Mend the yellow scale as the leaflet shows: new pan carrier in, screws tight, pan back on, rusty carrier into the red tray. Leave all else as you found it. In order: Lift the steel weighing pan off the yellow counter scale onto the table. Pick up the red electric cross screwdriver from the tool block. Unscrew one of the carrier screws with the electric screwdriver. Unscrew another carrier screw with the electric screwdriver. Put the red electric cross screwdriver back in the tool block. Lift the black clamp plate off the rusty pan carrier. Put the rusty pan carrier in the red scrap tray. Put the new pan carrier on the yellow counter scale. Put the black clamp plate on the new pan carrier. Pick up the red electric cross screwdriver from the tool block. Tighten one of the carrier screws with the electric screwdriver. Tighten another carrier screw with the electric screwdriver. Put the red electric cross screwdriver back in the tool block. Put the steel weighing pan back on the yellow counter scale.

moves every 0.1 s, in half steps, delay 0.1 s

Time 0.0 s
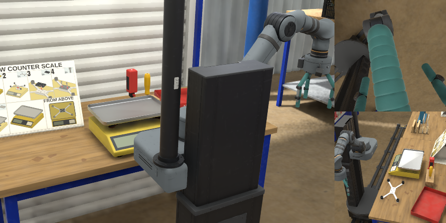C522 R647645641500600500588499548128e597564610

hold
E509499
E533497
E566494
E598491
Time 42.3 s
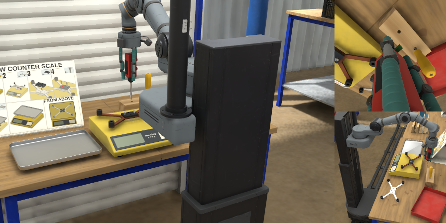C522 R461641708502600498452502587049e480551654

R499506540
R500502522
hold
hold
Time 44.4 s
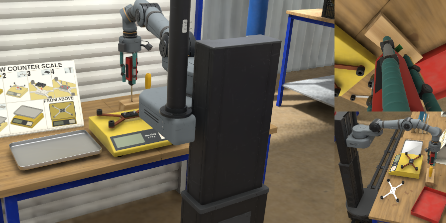C522 R461648715502600501452500588049e481565660

R501542498499500502500
R500542500
R501540498
R501532498
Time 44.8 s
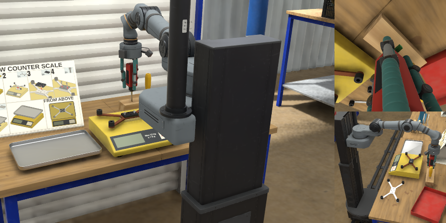C522 R461656715501600500452500588049e481569661

R500522500
R500514500
R501506498
hold
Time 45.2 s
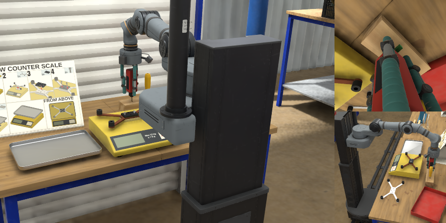C522 R461662715501600501452500588048e481573662

hold
R500500500
R500504500
R500506500
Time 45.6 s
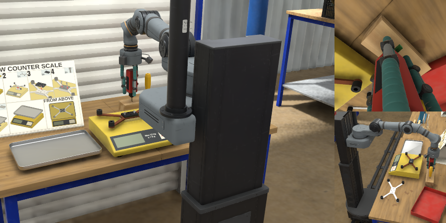C522 R461662715501600501452500588048e481573661

R500498500
hold
R500498500
hold
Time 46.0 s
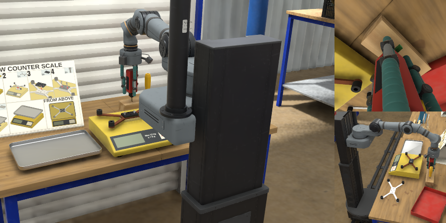C522 R461662715501600501452500588048e481573662

hold
hold
R500500500500498500531
hold
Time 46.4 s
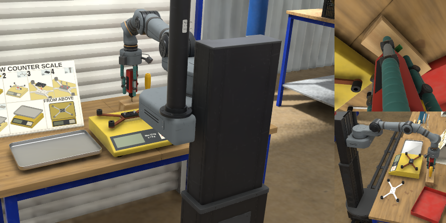C522 R461662715501600501452500588048e481573661

R500500500500500500500
hold
hold
hold
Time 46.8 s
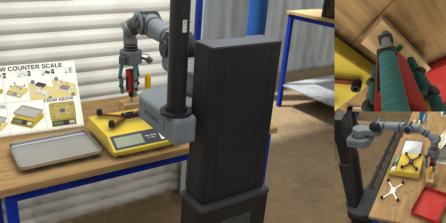C522 R461662715501600501452500588074e481573662

hold
hold
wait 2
R501476498
R500452500
